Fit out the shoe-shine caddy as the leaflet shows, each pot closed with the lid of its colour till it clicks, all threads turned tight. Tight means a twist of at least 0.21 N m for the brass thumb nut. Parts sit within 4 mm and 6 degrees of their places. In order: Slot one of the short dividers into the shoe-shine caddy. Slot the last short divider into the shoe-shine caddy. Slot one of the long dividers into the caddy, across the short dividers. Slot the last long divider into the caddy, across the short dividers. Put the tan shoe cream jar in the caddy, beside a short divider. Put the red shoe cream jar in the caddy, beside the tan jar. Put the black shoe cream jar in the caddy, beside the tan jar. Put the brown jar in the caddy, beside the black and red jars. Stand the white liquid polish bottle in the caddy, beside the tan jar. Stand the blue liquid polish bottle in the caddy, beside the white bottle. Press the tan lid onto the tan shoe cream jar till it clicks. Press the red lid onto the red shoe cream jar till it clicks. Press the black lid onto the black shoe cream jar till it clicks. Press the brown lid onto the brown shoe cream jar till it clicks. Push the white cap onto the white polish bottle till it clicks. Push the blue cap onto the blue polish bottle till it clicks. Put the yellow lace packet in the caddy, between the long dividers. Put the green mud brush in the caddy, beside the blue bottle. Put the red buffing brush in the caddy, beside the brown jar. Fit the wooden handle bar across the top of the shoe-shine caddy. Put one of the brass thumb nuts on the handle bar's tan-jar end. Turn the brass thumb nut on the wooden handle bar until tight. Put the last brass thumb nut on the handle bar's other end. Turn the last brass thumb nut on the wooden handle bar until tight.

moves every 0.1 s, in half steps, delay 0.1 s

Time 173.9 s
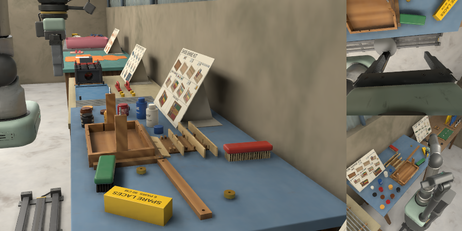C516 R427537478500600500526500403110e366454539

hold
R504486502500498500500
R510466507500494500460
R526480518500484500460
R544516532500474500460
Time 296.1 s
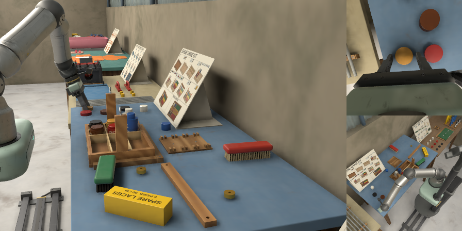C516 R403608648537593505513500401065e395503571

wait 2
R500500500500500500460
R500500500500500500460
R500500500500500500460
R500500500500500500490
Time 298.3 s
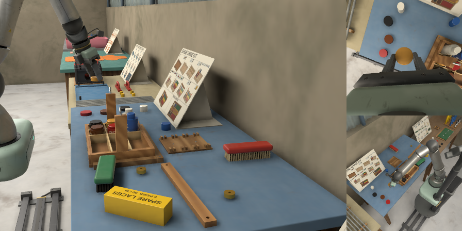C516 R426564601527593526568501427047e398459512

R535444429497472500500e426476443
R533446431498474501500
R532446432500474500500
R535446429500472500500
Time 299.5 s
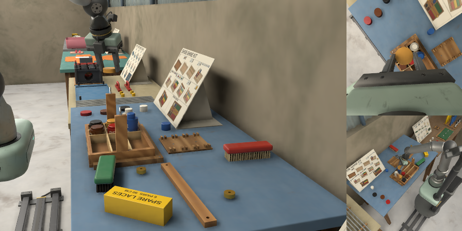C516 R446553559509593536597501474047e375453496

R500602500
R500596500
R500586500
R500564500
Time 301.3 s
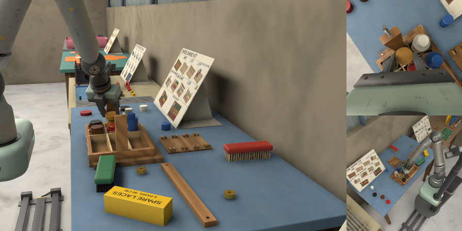C516 R446591559514586549596500474047e419466482

R500506500507500500500
R502504499504500499500
R500502503
R499500506
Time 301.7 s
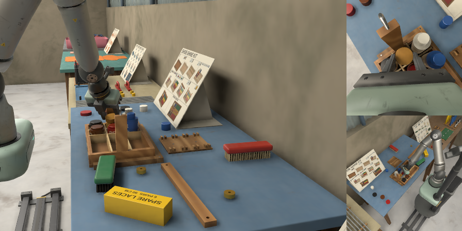C516 R446593558515582555596500474047e424471475

R502500506
R502500503498500501500
R501504502492500503500
R500504503485500503500
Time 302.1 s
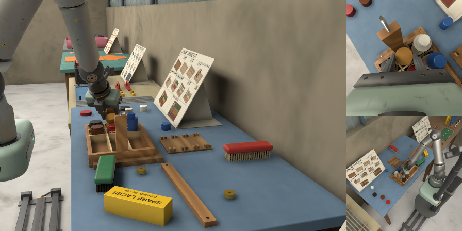C516 R446593559515582555597500474047e424471476

R500504503479500505500
R500502500475500506500
R500502500479500505500
R501500502487500502500
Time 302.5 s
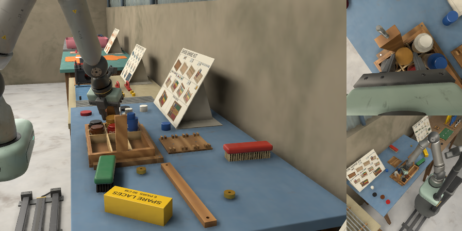C516 R446594560511590542597500474047e417465492

R502500499493500500500
R500500500496500501500
R499506498
R500512497
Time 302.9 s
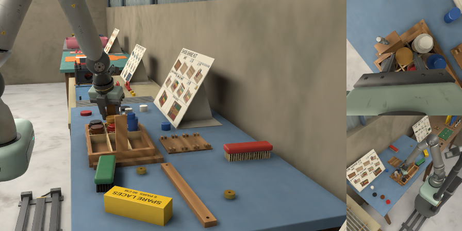C516 R446594560510593536597500474047e412463500

R499512498
R499512498
R499516498
R499518498
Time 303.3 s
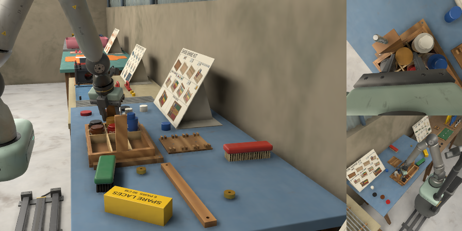C516 R446595560510593536597499474047e414463499

hold
R499514498
R499504498
R499492498
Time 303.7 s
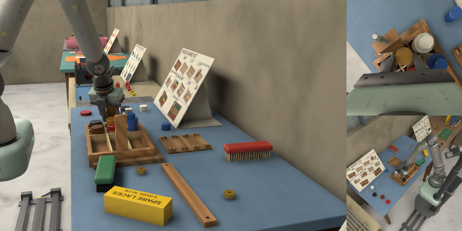C516 R446595560511592537597499474047e414464499

R499482498
R497480500
R500486500
R500492500
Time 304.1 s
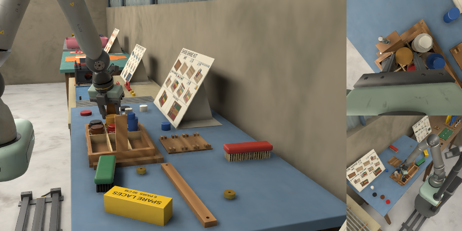C516 R446592559510593536597499474047e410462499

hold
R500498500
hold
hold
R500508500
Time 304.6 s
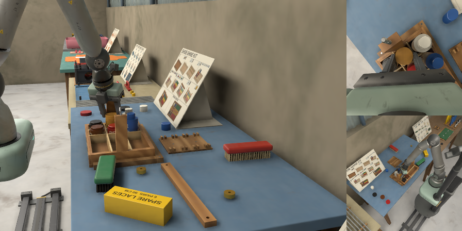C516 R446591559510593536597500474047e409461499

R500516500
R500516500
R500512500
R500510500
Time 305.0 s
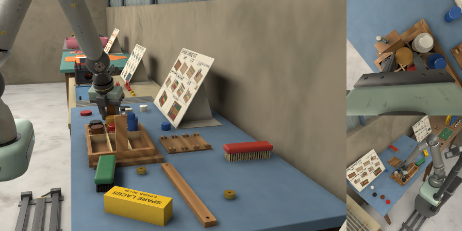C516 R446594559510593536597500474047e412463499

R500506500
R500502500
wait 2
R500502500500500500510
R500502500500500500505
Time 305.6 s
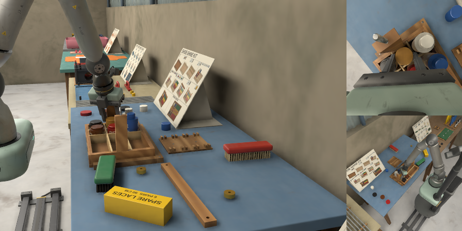C516 R446595559510593536597500474047e413463500

hold
hold
R500484500
R500458500
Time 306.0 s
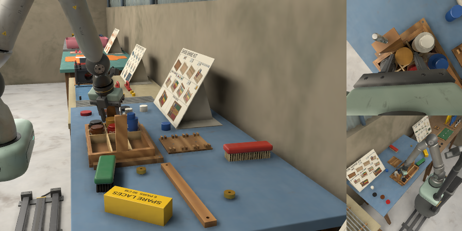C516 R446595559510593536597500474052e414463500

R500430500
R500408500
R498398501
R498394504
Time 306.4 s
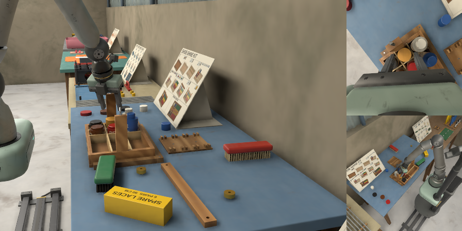C516 R446581559510593536597499474052e399457497

R490406520497502502512
R474428546492502503500
R463464567490502503500
R455506578488504504500
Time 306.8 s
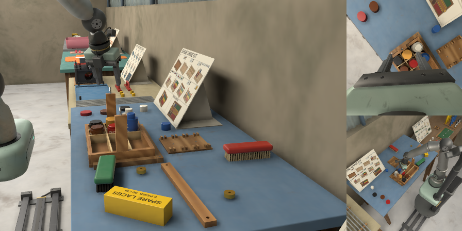C516 R443561564510594533596499473064e381453497

R453534582489506506500
R453544584489504506500
R450544584488504504500
R450546584488506504500
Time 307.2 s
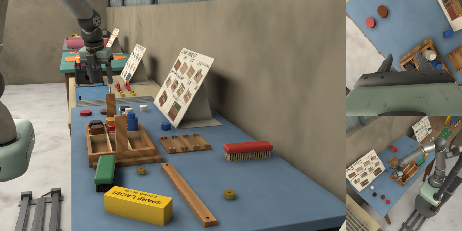C516 R433565582507597524595500470064e392456504

R452544583488506504500
R453544582488504504500
R452544583488504504500
R452544583491504504500
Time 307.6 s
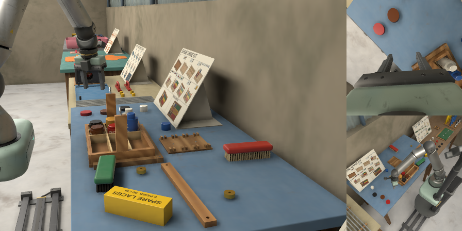C516 R422575600505599514594500467064e402464521

R452544583491506504500
R452544580488506504500
R456552575488504504500
R464562562492502503500
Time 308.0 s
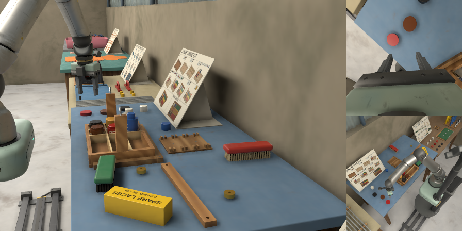C516 R411585619502600504593499463064e405475542

R475562541497502502500
R489548518
R499532506500500500500
R498518501
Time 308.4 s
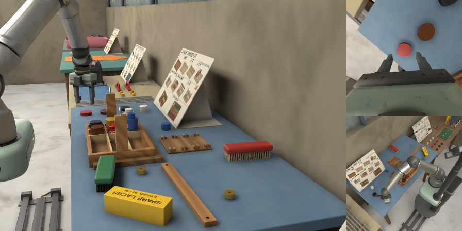C516 R405598628501600500592499461064e405487555

R498508501
hold
R502502499
hold
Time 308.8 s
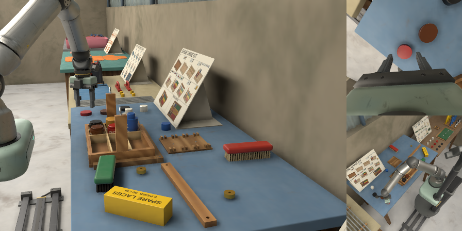C516 R405601629501600500592499461064e406488556

hold
hold
R500518500
R500534500
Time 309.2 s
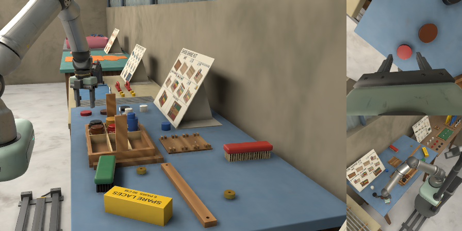C516 R406601628501600500592499461064e406488556

R500534500
R499524498
R500516500501500502500
R500510500
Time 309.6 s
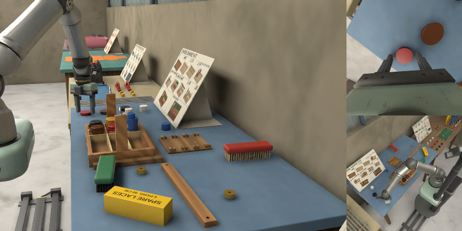C516 R405608628500600500592500461064e406491558

hold
hold
hold
R500500500500500500460
R500500500500500500460
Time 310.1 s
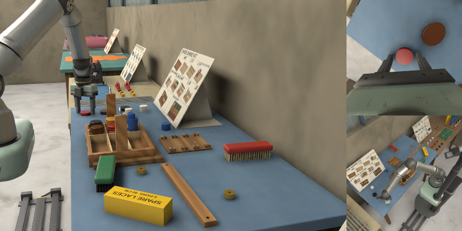C516 R405609628500600500592500461064e407492558

R501500502500500500460
R500500500500500500490
R500496500500500500490
R500474500500500500490
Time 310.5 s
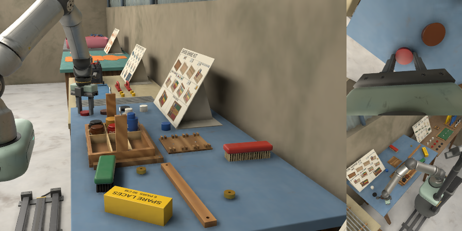C516 R405609628500600500592500461047e407492559

R500448500
R500420500
R500406497
R504400489
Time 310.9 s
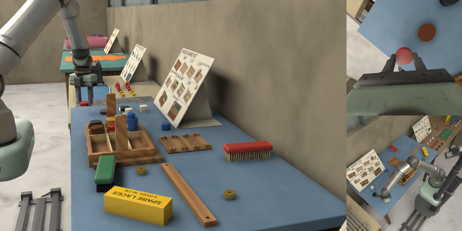C516 R406595628500600501592500461047e405486554

R512402479
R522416459498502501500
R532434439498504501500
R540454423500504500500
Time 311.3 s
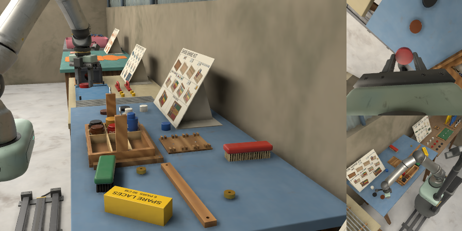C516 R409575621500600500592500460047e403475543

R544470415499504498500
R546478411
R549480412498504501500
R548482410
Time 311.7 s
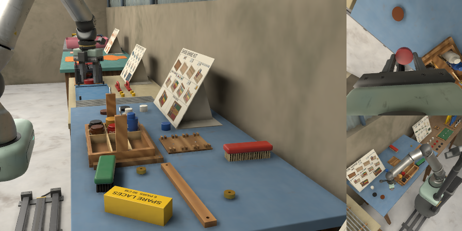C516 R419568602500600500591500458047e402466527

R548482410500504500500
R548482410500506500500
R546482411
R546482411497504500500
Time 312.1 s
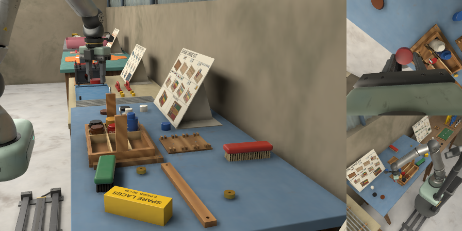C516 R430564582500600501589501455047e397459514

R548482410497504500500
R548482410500504500500
R546486411500504500500
R546500411499504498500
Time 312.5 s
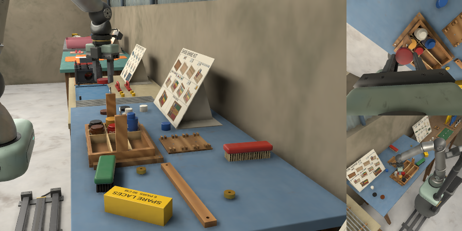C516 R440560562500600501588500452047e391456504

R545518417497504500500
R535550437
R522580459500502500500
R510590480
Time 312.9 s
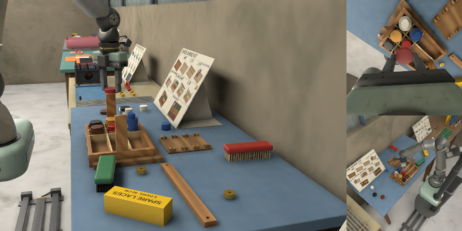C516 R449568547500600500587500450047e391455500

R502584493
R500564500
R500542500
R500522500
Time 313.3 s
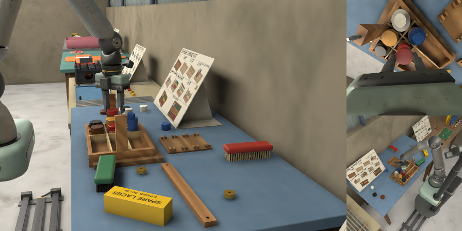C516 R450584545500600500587500450047e403459503

R501512502
hold
hold
hold
hold
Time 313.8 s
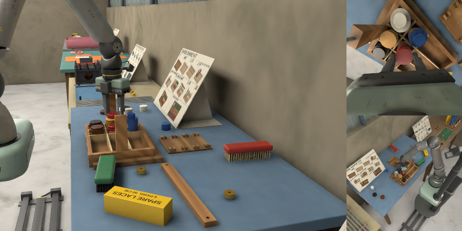C516 R450587545500600500587500450047e405460505

hold
R499508498506500495500
R498518497514500492500
R496524495520500490500
R498524497522500489500
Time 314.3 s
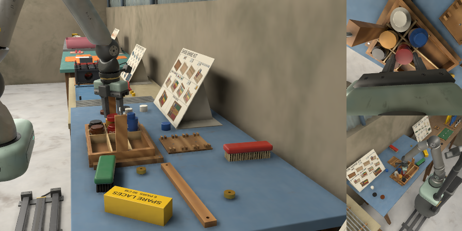C516 R450589545504600507587500450047e405460503

R498518497517500490500
R498512497511500492500
R499508498506500495500
hold
